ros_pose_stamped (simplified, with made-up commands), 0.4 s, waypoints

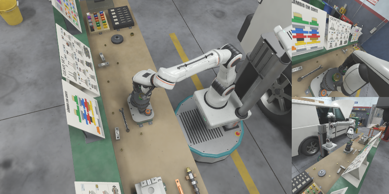R 620 27 1054, 0 0 -100, 42 -91 0, 22, tips 21 36 177, 21 98 178, 9 62 105, -14 57 94, -30 56 84. Base. Camera 790 641 2060, -15 -50 -85, -96 28 1
pose: {position: {x: 0.6202, y: 0.0265, z: 1.0537}, orientation: {x: 0.976, y: 0.216, z: 0.000, w: 0.000}}
gripper: {position: 0.0224}
thumb: {thumb_x: 0.0210, thumb_y: 0.0359, thumb_z: 0.1770}
index: {index_x: 0.0213, index_y: 0.0976, index_z: 0.1782}
middle: {middle_x: 0.0091, middle_y: 0.0616, middle_z: 0.1049}
ring: {ring_x: -0.0139, ring_y: 0.0569, ring_z: 0.0938}
little: {little_x: -0.0301, little_y: 0.0558, little_z: 0.0840}
base: {forward: 0.0000, left: 0.0000, turn_left: 0.000}

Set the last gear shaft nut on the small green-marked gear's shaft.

pose: {position: {x: 0.5972, y: -0.0230, z: 1.0708}, orientation: {x: 0.976, y: 0.220, z: 0.000, w: 0.001}}
gripper: {position: 0.0222}
thumb: {thumb_x: 0.0212, thumb_y: 0.0360, thumb_z: 0.1770}
index: {index_x: 0.0210, index_y: 0.0968, index_z: 0.1781}
middle: {middle_x: 0.0088, middle_y: 0.0622, middle_z: 0.1049}
ring: {ring_x: -0.0140, ring_y: 0.0569, ring_z: 0.0935}
little: {little_x: -0.0300, little_y: 0.0553, little_z: 0.0843}
base: {forward: -0.0001, left: -0.0001, turn_left: 0.000}
